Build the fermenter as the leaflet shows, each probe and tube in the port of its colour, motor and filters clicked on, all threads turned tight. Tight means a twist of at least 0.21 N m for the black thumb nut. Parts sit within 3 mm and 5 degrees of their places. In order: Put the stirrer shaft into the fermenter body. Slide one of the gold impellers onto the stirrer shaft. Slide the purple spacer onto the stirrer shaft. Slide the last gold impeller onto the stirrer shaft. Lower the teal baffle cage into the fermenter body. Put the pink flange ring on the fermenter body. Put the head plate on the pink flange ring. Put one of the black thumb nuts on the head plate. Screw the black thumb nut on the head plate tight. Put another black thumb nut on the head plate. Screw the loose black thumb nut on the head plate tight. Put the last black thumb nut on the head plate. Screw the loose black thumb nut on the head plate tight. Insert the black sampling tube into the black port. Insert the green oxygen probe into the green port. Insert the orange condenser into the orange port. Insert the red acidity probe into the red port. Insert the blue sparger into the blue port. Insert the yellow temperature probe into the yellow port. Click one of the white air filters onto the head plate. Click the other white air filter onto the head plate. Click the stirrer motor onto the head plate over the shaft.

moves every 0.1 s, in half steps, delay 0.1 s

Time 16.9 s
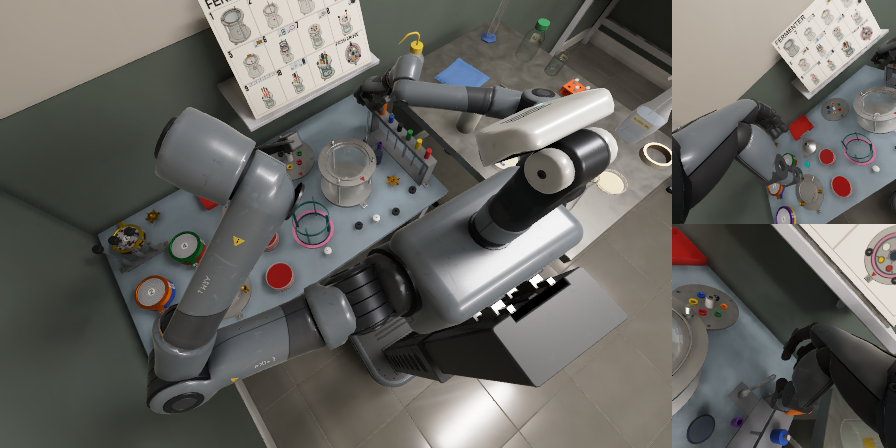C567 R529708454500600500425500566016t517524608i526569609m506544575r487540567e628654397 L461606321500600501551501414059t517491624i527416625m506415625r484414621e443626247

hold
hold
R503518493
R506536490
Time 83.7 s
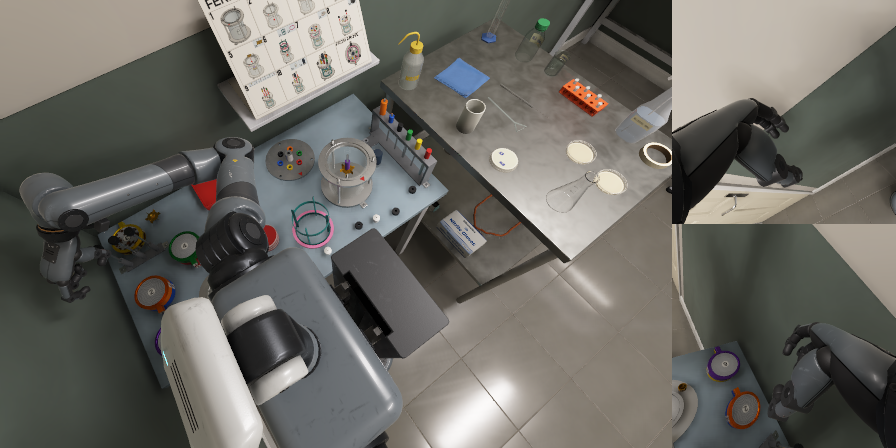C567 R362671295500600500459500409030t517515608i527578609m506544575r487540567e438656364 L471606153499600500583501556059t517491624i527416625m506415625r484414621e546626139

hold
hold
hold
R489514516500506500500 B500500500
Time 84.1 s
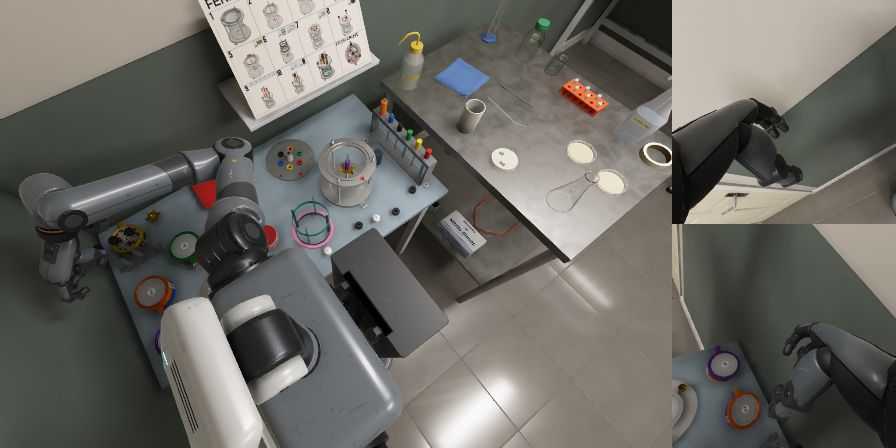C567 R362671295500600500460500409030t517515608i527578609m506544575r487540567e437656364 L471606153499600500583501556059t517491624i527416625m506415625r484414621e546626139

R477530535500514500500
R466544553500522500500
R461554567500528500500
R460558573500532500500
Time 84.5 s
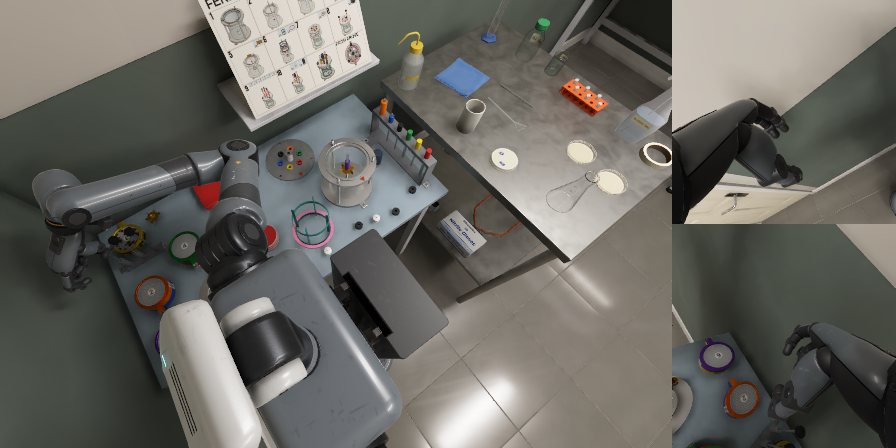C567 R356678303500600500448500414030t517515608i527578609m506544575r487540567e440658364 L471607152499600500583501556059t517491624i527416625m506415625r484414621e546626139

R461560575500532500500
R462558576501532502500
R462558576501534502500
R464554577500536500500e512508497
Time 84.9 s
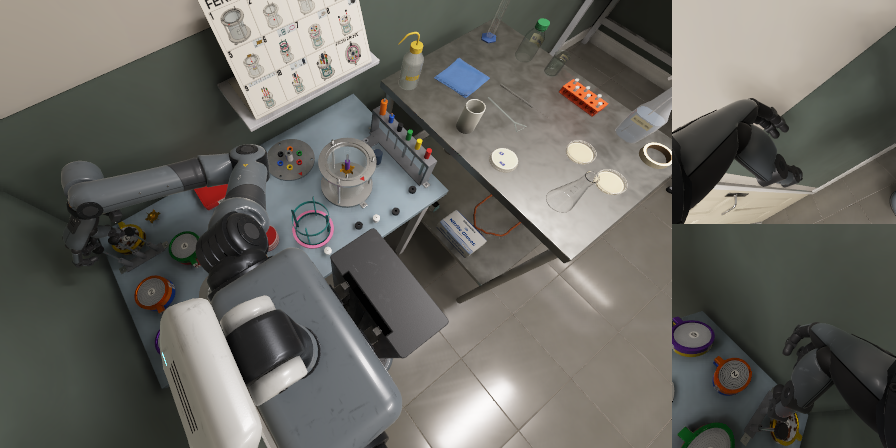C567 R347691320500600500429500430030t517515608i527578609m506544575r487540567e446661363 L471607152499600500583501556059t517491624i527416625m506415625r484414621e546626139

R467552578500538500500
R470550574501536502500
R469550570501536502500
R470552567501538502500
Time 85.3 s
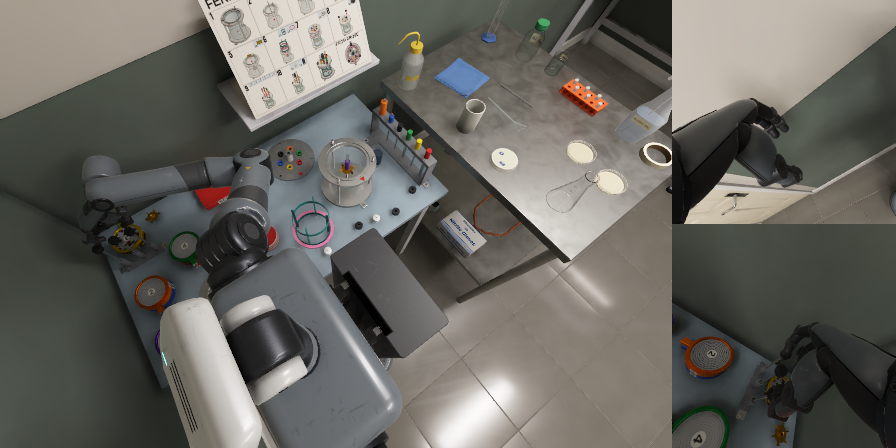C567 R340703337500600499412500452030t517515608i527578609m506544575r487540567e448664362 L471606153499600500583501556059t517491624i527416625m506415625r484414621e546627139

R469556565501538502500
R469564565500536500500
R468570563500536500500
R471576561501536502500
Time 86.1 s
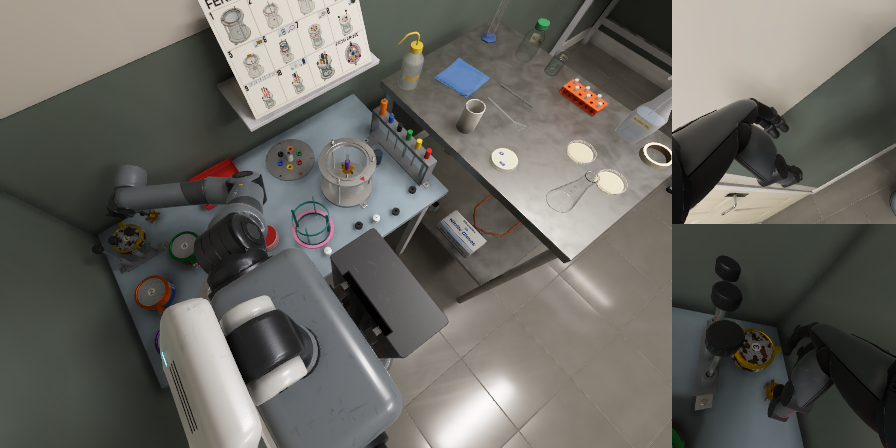C567 R329735365500600499400500504030t517515608i527578609m506544575r487540567e441675353 L471607152499600500583501556059t517491624i527416625m506415625r484414621e546627139

R490582546501530502500
R494566534502522499500
R497546523502516499500
R499524510501508502500
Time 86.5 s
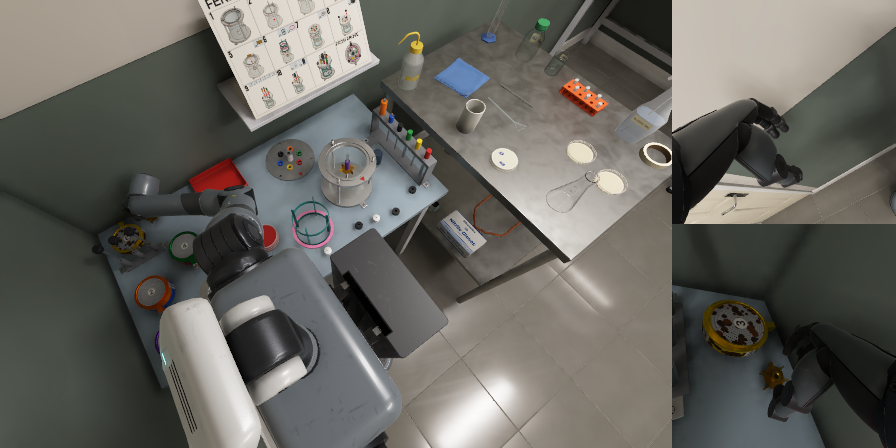C567 R327751374501600500403501523030t517515608i527578609m506544575r487540567e434681346 L471606152499600500583501556059t517491624i527416625m506415625r484414621e546627139

hold
hold
hold
hold
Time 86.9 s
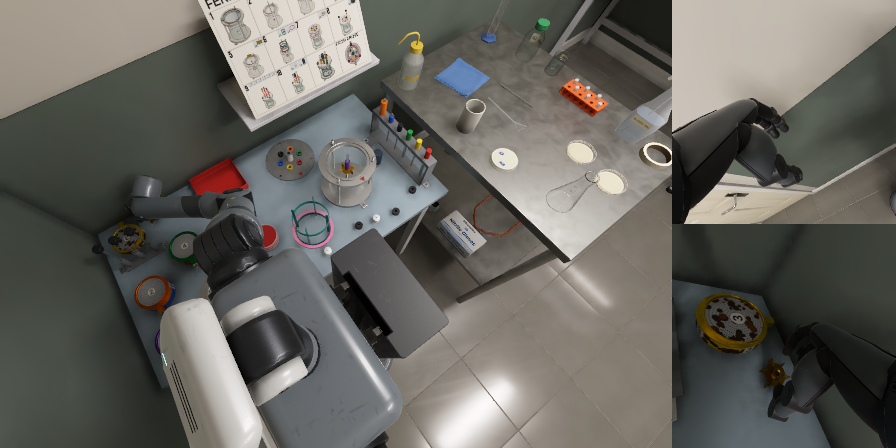C567 R327753375500600500403500525030t517515608i527578609m506544575r487540567e433682344 L471607152499600500583501556059t517491624i527416625m506415625r484414621e546626139

R495516503500502500500
R494534506
R496540505
R498536501
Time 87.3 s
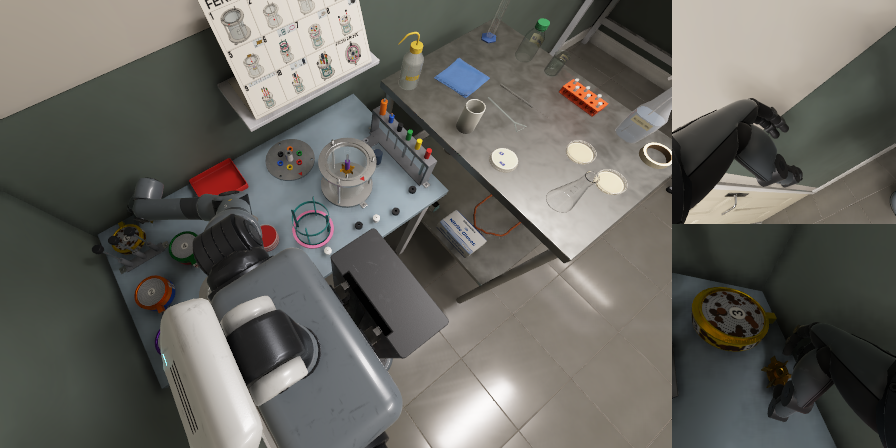C567 R327756375500600500403500526030t517515608i527578609m506544575r487540567e431682343 L471607152499600500583501556059t517491624i527416625m506415625r484414621e546626139

R500522500
hold
hold
hold
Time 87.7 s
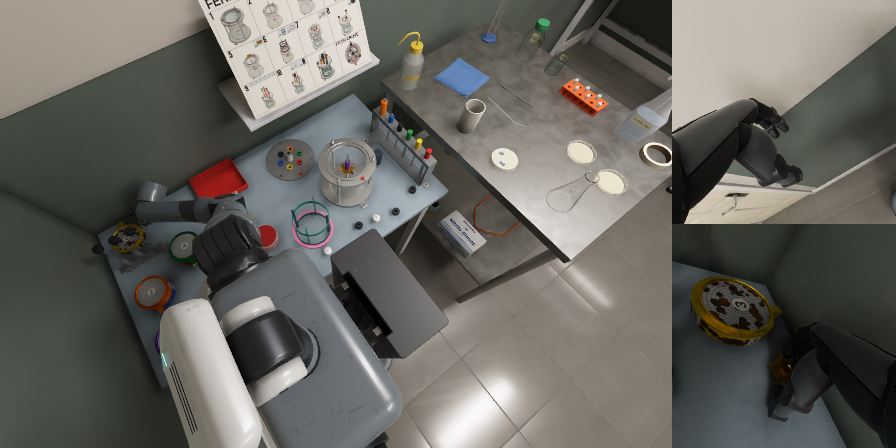C567 R326761376500600500403500526030t517515608i527578609m506544575r487540567e428683341 L471607152499600500583501556059t517491624i527416625m506415625r484414621e546626139

R500504500
R500508500
hold
hold
R500508500
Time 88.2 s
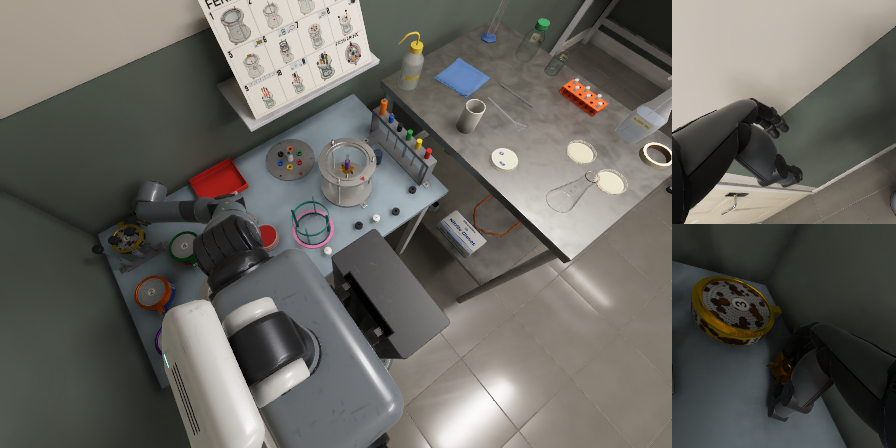C567 R326761376500600500403500526030t517515608i527578609m506544575r487540567e428683341 L471607152499600500583501556059t517491624i527416625m506415625r484414621e546626139

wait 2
R500500500
R500492500t500503500i500497500
R500490500t500505500i500495500
hold
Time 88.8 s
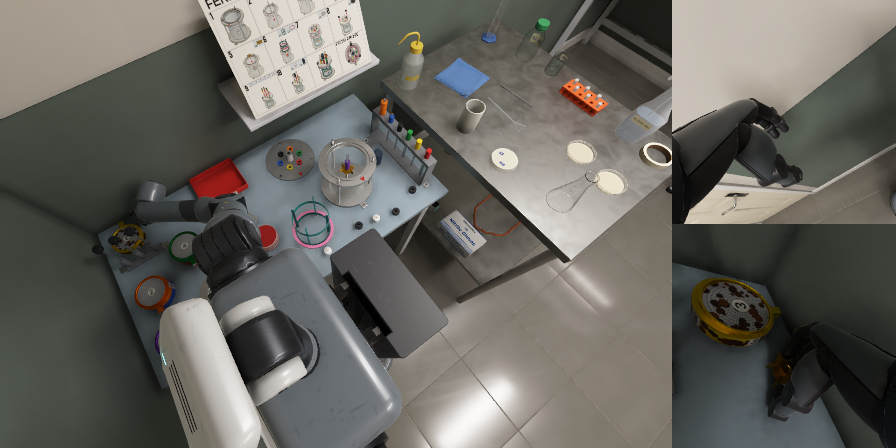C567 R326760375500600500403500526028t517516608i527577609m506544575r487540567e429683341 L471607152499600500583501556059t517491624i527416625m506415625r484414621e546627139

Rt500504500i500495500
Rt500503500i500495500
Ri500495500
Rt500502500i500495500
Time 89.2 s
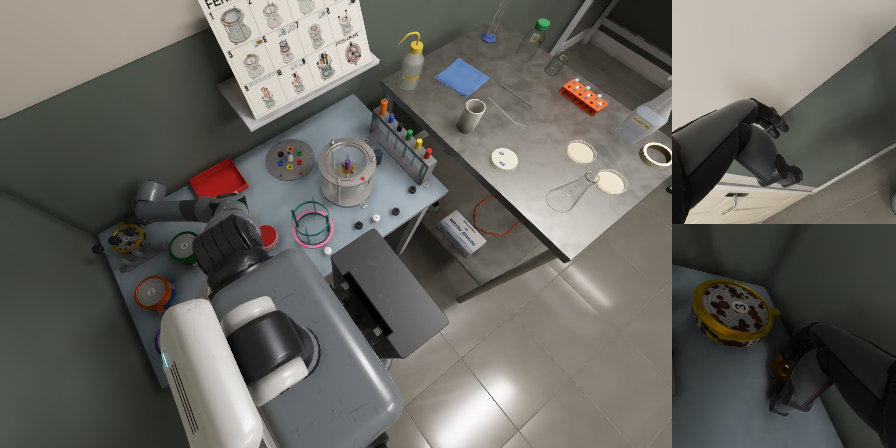C567 R326760375500600500403500526021t517520608i526571609m506544575r487540567e429683341 L471607152499600500583501556059t517491624i527416625m506415625r484414621e546626139

Rt500500499i500498499
Rt500502499i500497499m500500498r500500499
Rt501504499i500496499r500500498
Rm500500497r500500497
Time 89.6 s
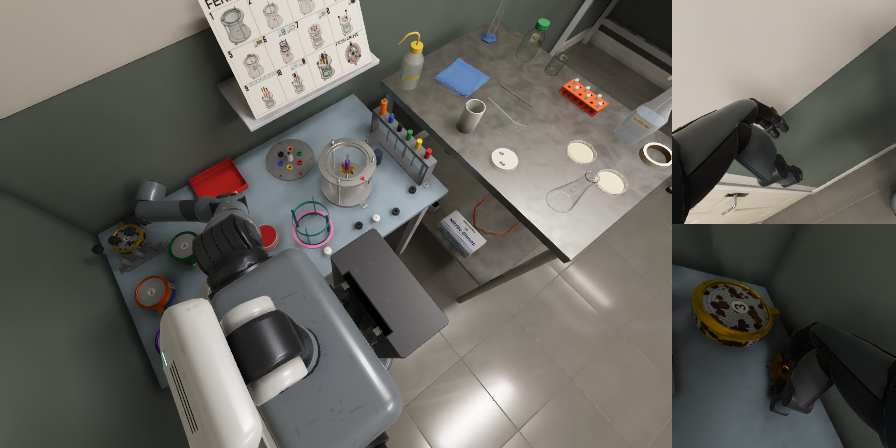C567 R326760375500600500403500526019t517521607i526569609m506544574r487540566e429683341 L471607152499600500583501556059t517491624i527416625m506415625r484414621e546626139

hold
Rt500503499m500500498
R500498500
R502476496
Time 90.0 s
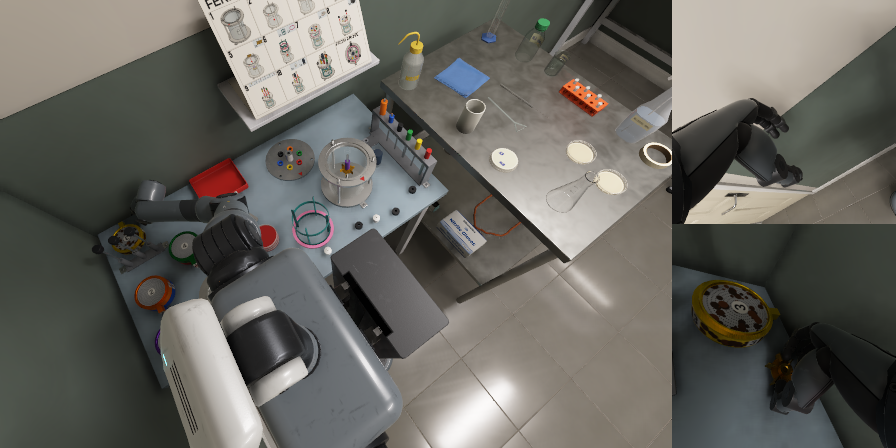C567 R326760375500600500403500526018t517521608i526569609m506544571r487540564e429683341 L471607152499600500583501556059t517491624i527416625m506415625r484414621e546626139

R507450491500498500500
R513424483500486500500
R521406476500476500500
R522400471500470500500
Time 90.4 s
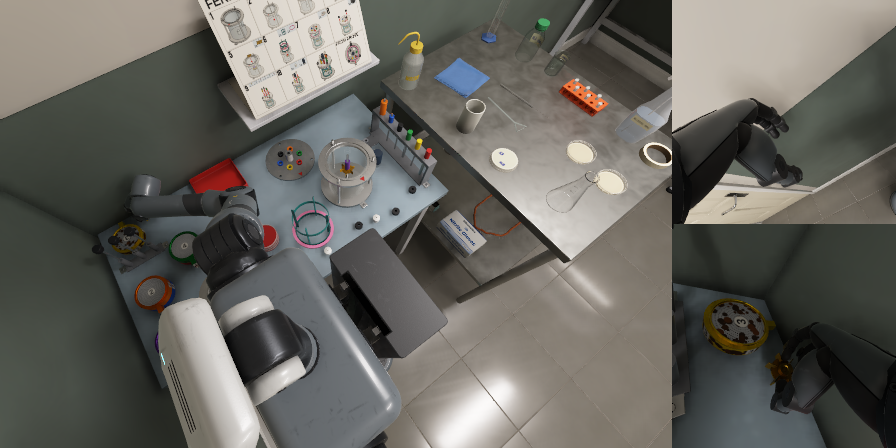C567 R328747373500600500402500519017t517522608i526569609m506544571r487540564e436681346 L471607152499600500583501556059t517491624i527416625m506415625r484414621e546626139

R520402467500470500500
R516402465499468498500
R515400463499468498500
R513402460498466501500
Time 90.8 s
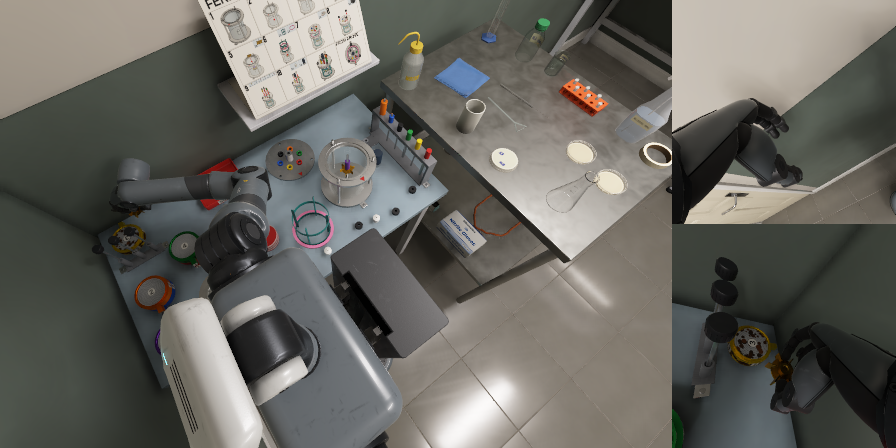C567 R333726366500600501400500497017t517522608i526569609m506544571r487540564e445673355 L471607152499600500583501556059t517491624i527416625m506415625r484414621e546626139

R514406457497466499500
R514406450499466498500
R515410442500466500500
R517420434499464498500
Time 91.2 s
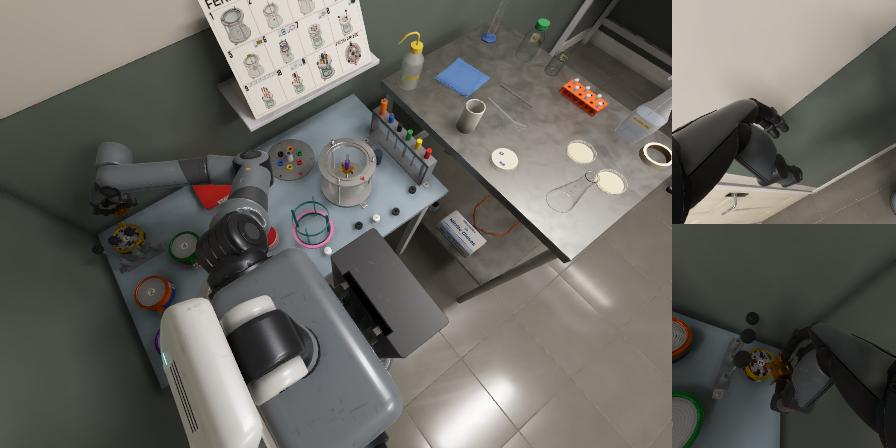C567 R336705355500600501404500472017t517522608i526569609m506544571r487540564e447665361 L471606152499600500583501556059t517491624i527416625m506415625r484414621e546626139

R520428428499464498500
R521438418500464500500e494478510
R524452411498464501500e492482507
R528466406497464499500
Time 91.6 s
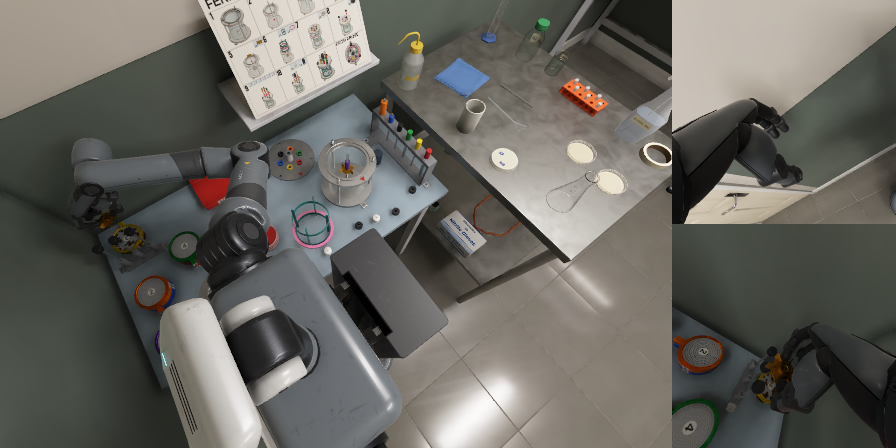C567 R340691339499600501415500448017t517522608i526568609m506544571r487540564e447659364 L471607152499600500583501556059t517491624i527416625m506415625r484414621e546626139

R532476402499464498500
R534486401499464498500
R535494402499464498500
R536500404500466500500
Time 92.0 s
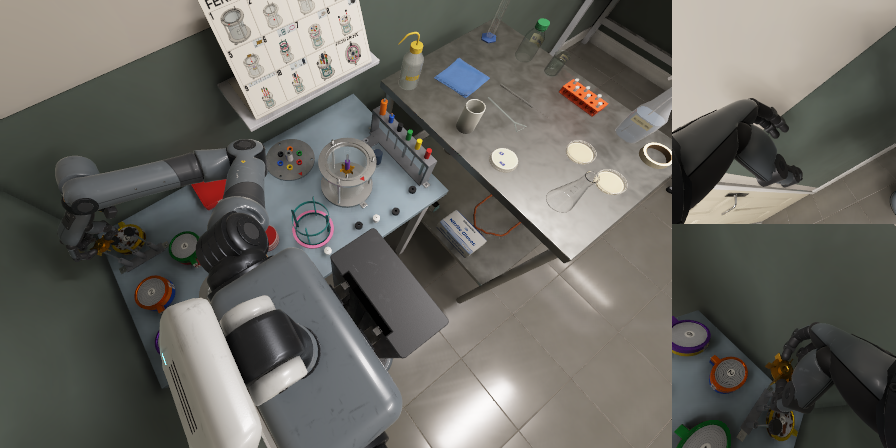C567 R348687317500600501432500426017t517522608i526568609m506544571r487540564e445658364 L471607152499600500583501556059t517491624i527416625m506415625r484414621e546626139

R538506403500466500500
R539508402497466499500
R538510403497466499500e470494497
R539512405500466500500
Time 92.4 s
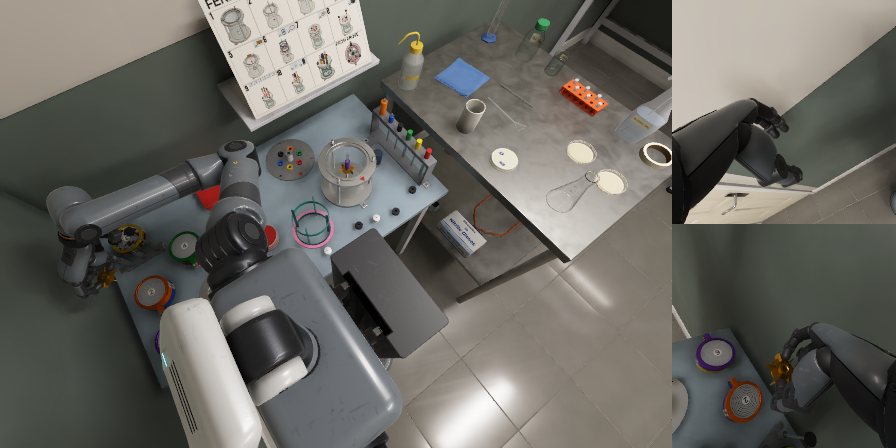C567 R356688296500600500454500411017t517522608i526568609m506544571r487540564e440658363 L471607152499600500583501556059t517491624i527416625m506415625r484414621e546626139

R536512411500468500500
R530510429498474501500
R521508450497482499500
R511504472499490498500
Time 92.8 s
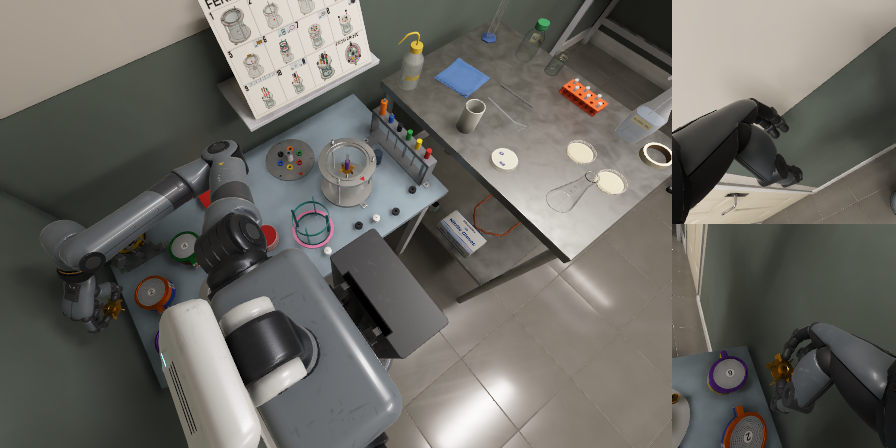C567 R363691279500600501474500403017t517522608i526568609m506544571r487540564e433656362 L471607152499600500583501556059t517491624i527416625m506415625r484414621e546626139

hold
hold
hold
hold
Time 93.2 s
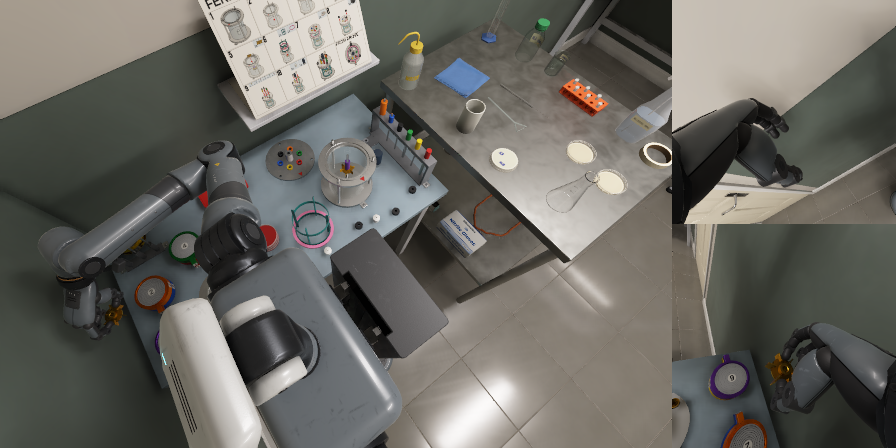C567 R364691276500600500477500403017t517522608i526568609m506544571r487540564e430656361 L471607152499600500583501556059t517491624i527416625m506415625r484414621e546626139

B493500494
B482500485
B470501473
B458501464
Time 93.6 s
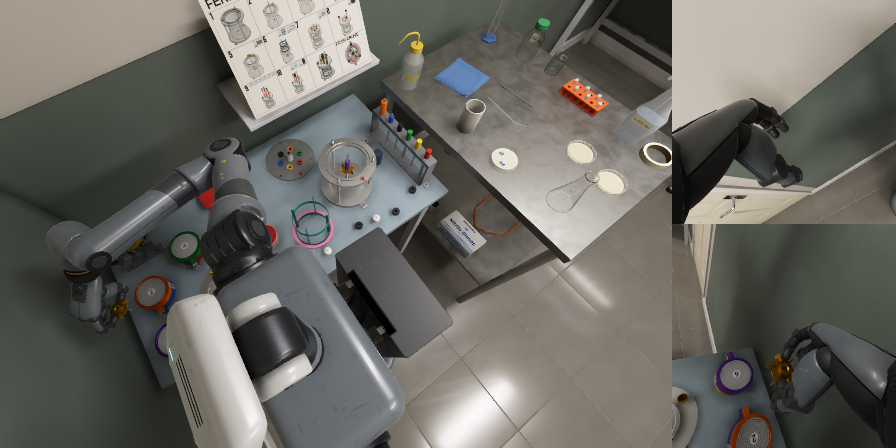C567 R366691280501600501475501403017t517522608i526568609m506544571r487540564e435656365 L470607154500600500584500555059t517491624i527416625m506415625r484414621e546626140

R511494510 L512494512 B449502457
R507496508 B442502452
R504498502499502503500 B438503447
B438503448
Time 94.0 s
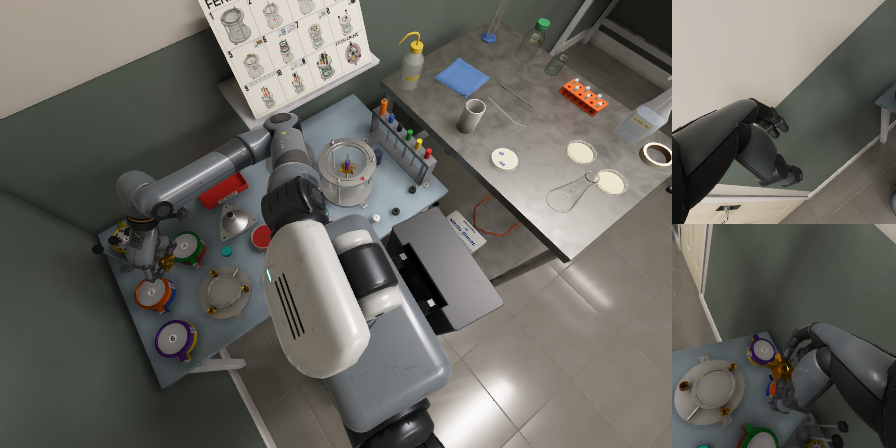C567 R393691313500600500461500408017t517522608i526568609m506544571r487540564e467656383 L478606173499600500591501542059t517491624i527416625m506415625r484414621e549626146

R501500497500500500500 L498502497 B438503448
B442503453
B449502458
R498500497 B458502466
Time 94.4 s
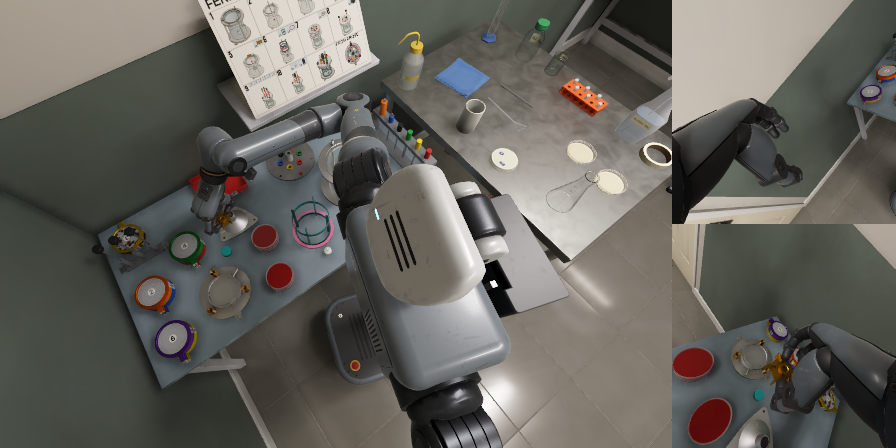C567 R426691342500600500446500416017t517522608i526568609m506544571r487540564e511656399 L487606190499600500596501527059t517491624i527416625m506415625r484414621e553626153

L494502494 B469501475
L491504493 B481501485
R491502493 L491504493 B493500494
B500500492
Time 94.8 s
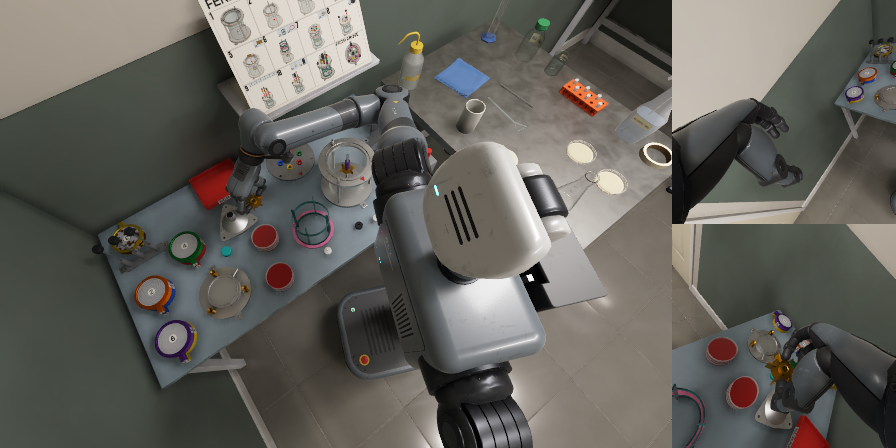C567 R442691353499600500441499419017t517522608i526568609m506544571r487540564e535656405 L494606197499600500598501521059t517491624i527416625m506415625r484414621e557626156

B501500481
B500500465
R504500507 L503498505 B500500452
B500500443
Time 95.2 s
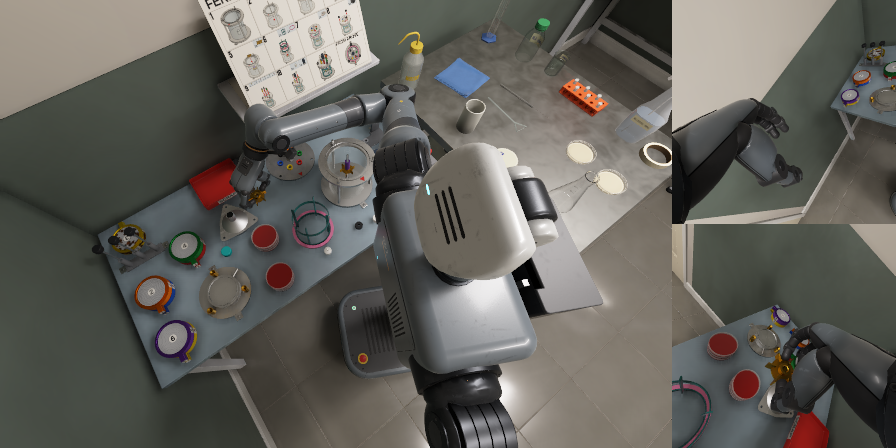C567 R444691357500600500437500422017t517522608i526568609m506544571r487540564e541656406 L487607199499600500599501516059t517491624i527416625m506415625r484414621e550627156

B500500436
B500500431
R499500498 B500500426
L498500501 B500500424
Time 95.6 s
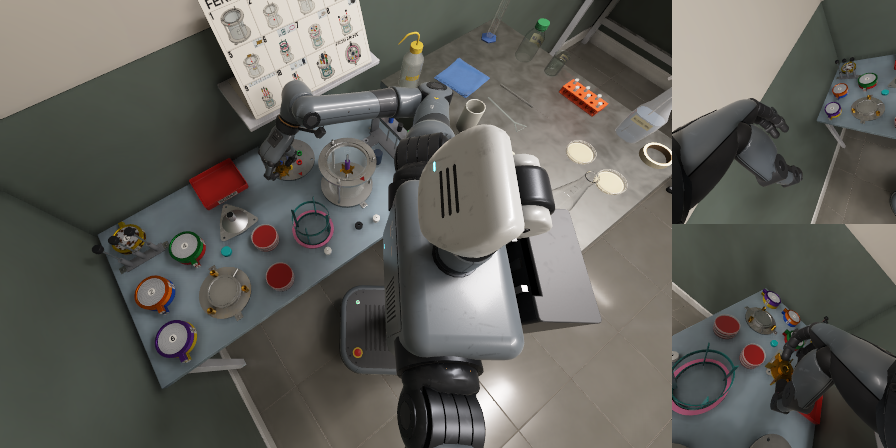C567 R462691381500600500422500438017t517522608i526568609m506544571r487540564e564656407 L471607217499600500600501494059t517491624i527416625m506415625r484414621e526626160

R503498501 B500500425
L504498502 B500500428
B500500433
B500500441
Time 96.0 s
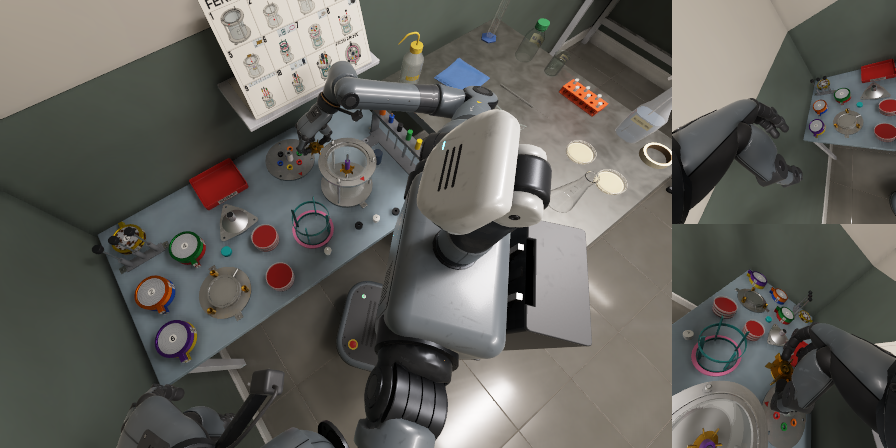C567 R487691400500600500410500457017t517522608i526568609m506544571r487540564e591656403 L458606239499600500596501472059t517491624i527416625m506415625r484414621e498626171

B500500450
L500500496 B500500461
R499500498 B500500473
B500500487
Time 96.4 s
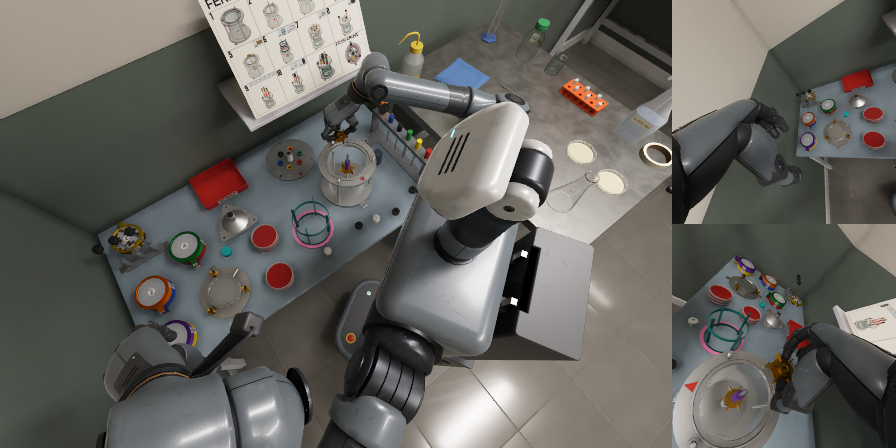C567 R503691409500600500405500470017t517522608i526568609m506544571r487540564e609656396 L452606254499600501591501458059t517491624i527416625m506415625r484414621e480626182

R496498498 L501500497
hold
hold
hold
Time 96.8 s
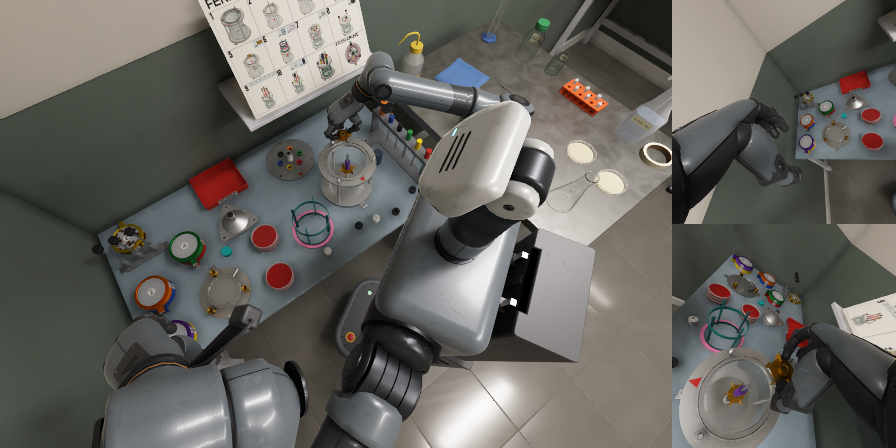C567 R505691410500600500404500472017t517522608i526568609m506544571r487540564e612656395 L452606255499600501590501457059t517491624i527416625m506415625r484414621e478626184

hold
hold
R500518500
R497536499
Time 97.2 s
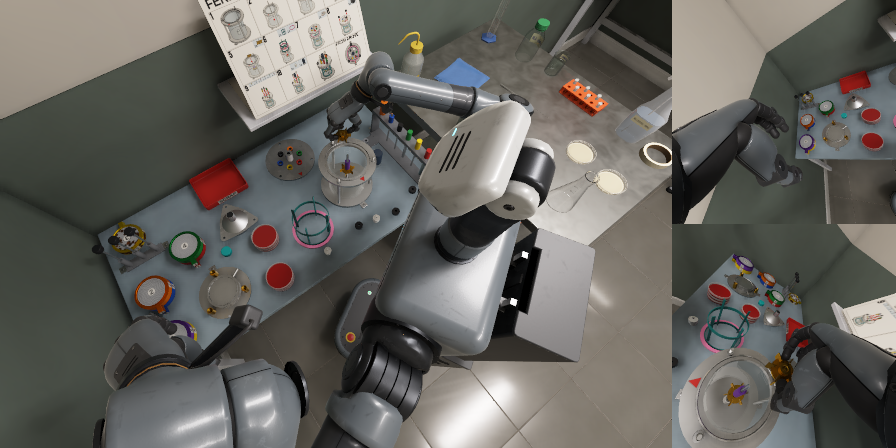C567 R504691410500600500404500471017t517522608i526568609m506544571r487540564e611656395 L452606255499600501590501457059t517491624i527416625m506415625r484414621e478626184

R496548500500498500500
R496552500
R497546499
R500534500
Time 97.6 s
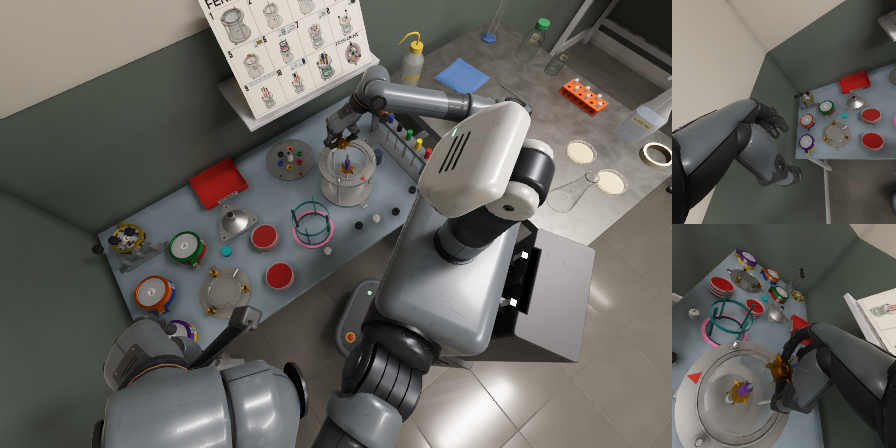C567 R504701410500600500404500471017t517522608i526568609m506544571r487540564e611658395 L452607255499600501590501457059t517491624i527416625m506415625r484414621e478626184

R500518500
hold
hold
hold
hold
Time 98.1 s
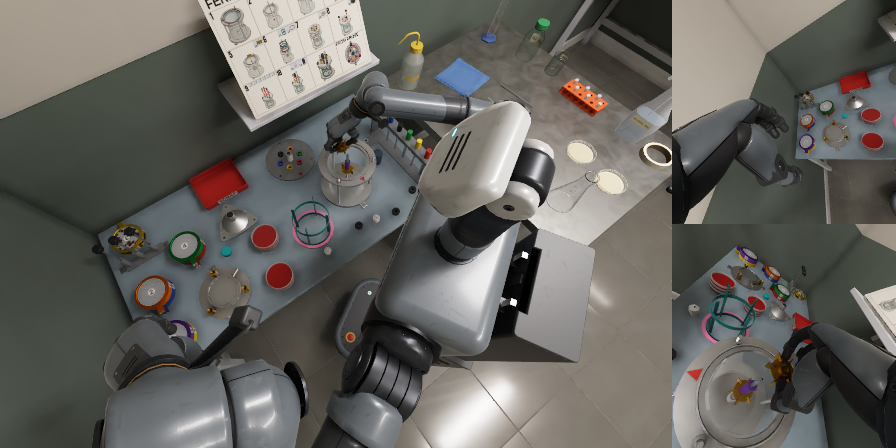C567 R504706410500600500404500471017t517522608i526568609m506544571r487540564e611659394 L452606255499600501590501457059t517491624i527416625m506415625r484414621e478626184

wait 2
R509502495497500499500
R518508491495500499500
R522510489493500497500
R522510489493500497500
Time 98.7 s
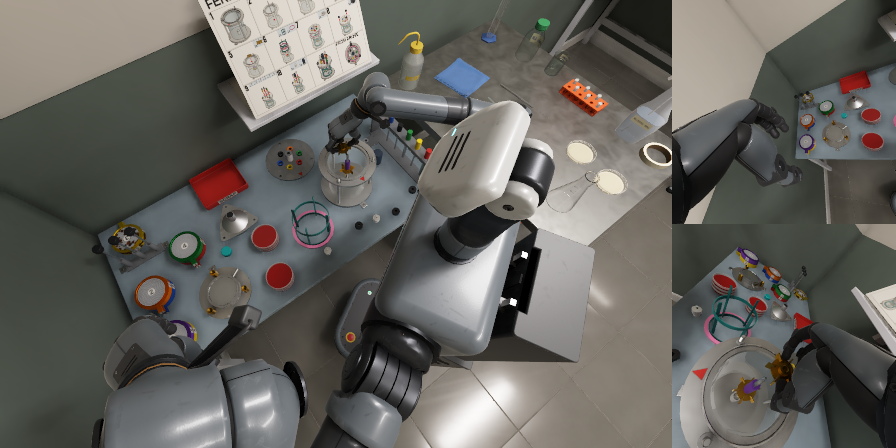C567 R505706409500600499404500471017t517522608i526568609m506544571r487540564e612659393 L451607255499600501590501457059t517491624i527416625m506415625r484414621e478626184

R516510492
R509512495497500499500
R502512499
R500512500499500498500
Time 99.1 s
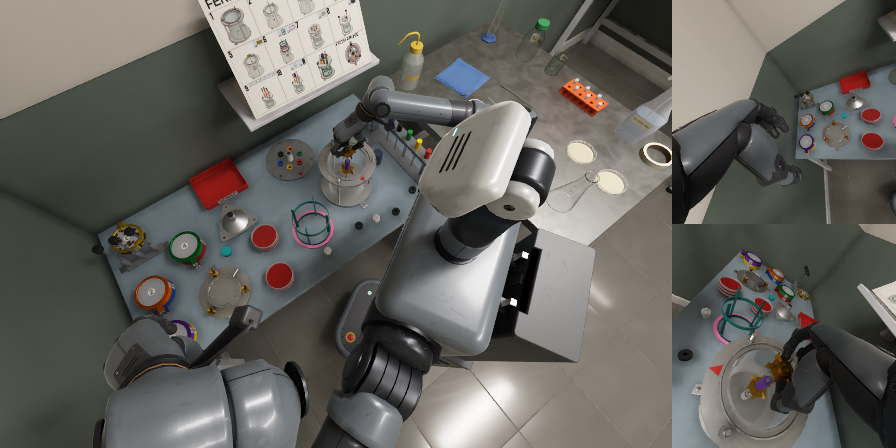C567 R509709407502600495404500471017t517522608i526568609m506544571r487540564e614660391 L452606255499600501590501457059t517491624i527416625m506415625r484414621e478626184

R500512500
R500512500
hold
R500502500
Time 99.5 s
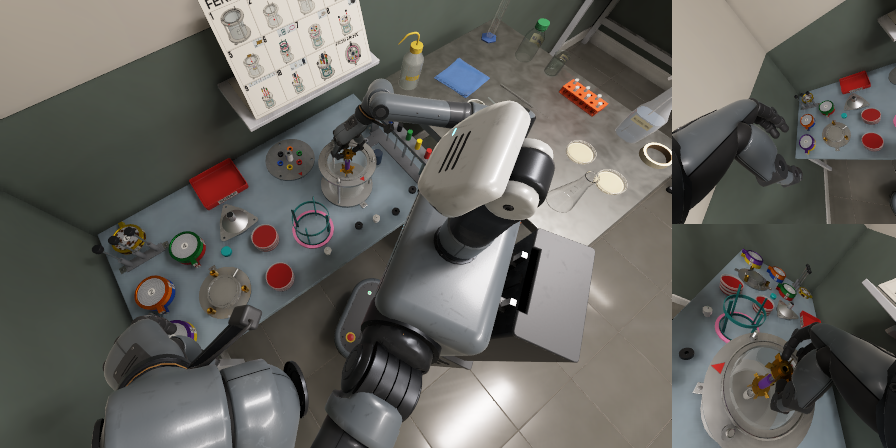C567 R509711407502600494404501471017t517522608i526569609m506544571r487540564e614660391 L452606255499600501590501457059t517491624i527416625m506415625r484414621e478626184

hold
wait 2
R501520502496500498500
R499540503491500496500
R499550503487500494500
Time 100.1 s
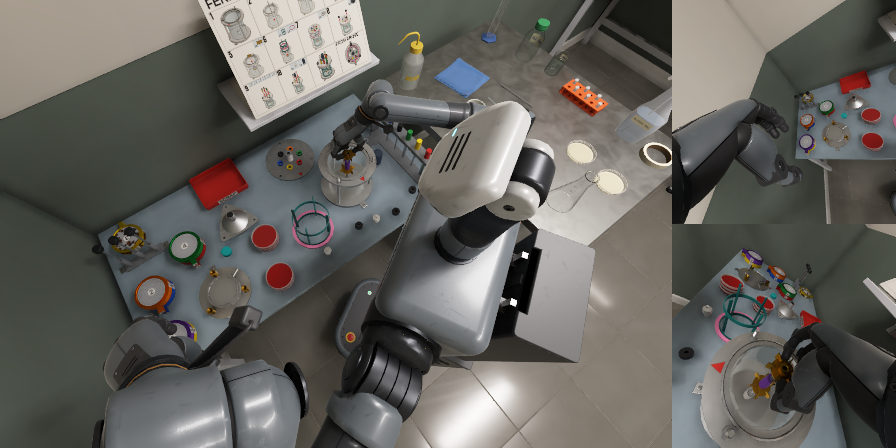C567 R509713407503600493404501471017t517522607i526569609m506544571r487540564e614661391 L452606255499600501590501457059t517491624i527416625m506415625r484414621e478626184

R499554503486500492500
R500554504485500490500
R501552502482500490500
R503550501486500492500
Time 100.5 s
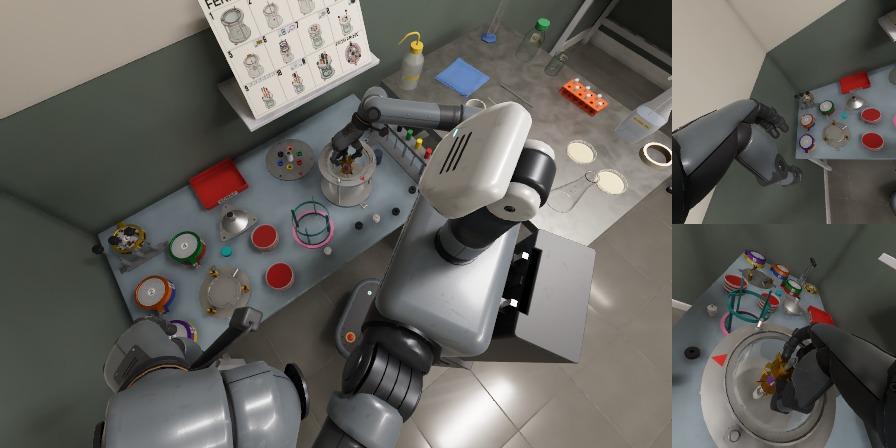C567 R509721407507599485405502470017t517522607i526569609m506544571r487540564e609664393 L452606255499600501590501457059t517491624i527416625m506415625r484414621e478626184

R503546501
R503542501498500497500
R503542501t501503500i500495499m500500499r500501499
R503540501
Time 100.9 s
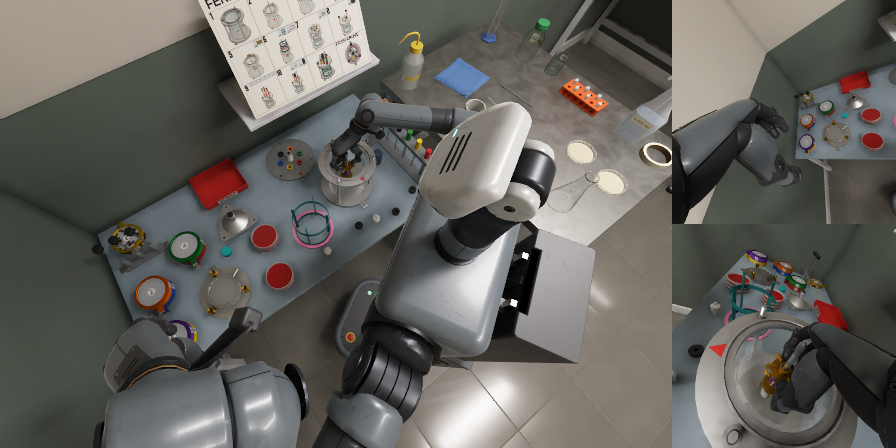C567 R509730407511597477405504470018t517522607i526569609m506544571r487540564e605667394 L452607255499600501590501457059t517491624i527416625m506415625r484414621e478626184

R503538501i499494498r500501498
R503528501
hold
hold
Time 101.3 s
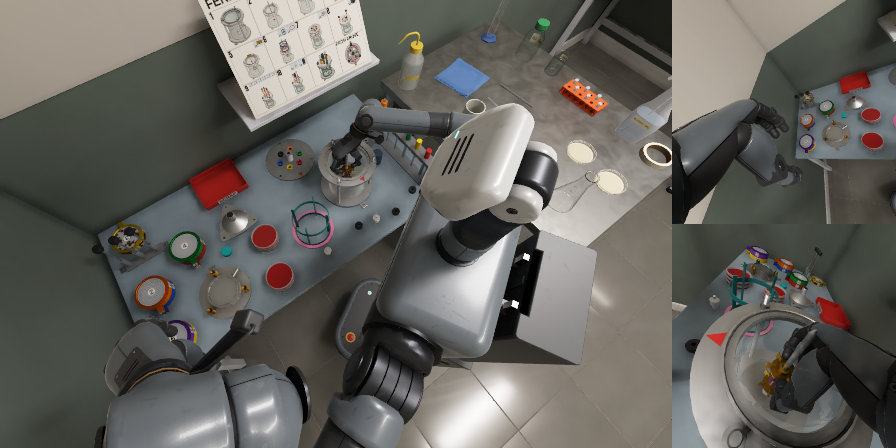C567 R509734407511597478405504470018t518522607i526570608m506544570r487541562e604668393 L452606254499600501590501457059t517491624i527416625m506415625r484414621e478626184

hold
R504510502
R504502502i500495499m500500499
R503502501t500501500i500498500
